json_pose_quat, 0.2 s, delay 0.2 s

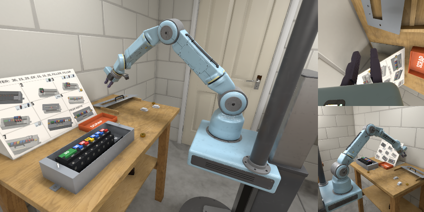R 764 -8 1065, 61 3 -79, -79 13 -60, 22. Camera 104 747 1325, 35 -86 -37, -91 -40 6
{"arm": {"position": [0.764, -0.008, 1.065], "rotation": [0.250, -0.629, 0.707, -0.204], "gripper": 0.022}}

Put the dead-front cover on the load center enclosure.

{"arm": {"position": [0.770, -0.089, 1.013], "rotation": [0.102, -0.646, 0.750, -0.100]}}
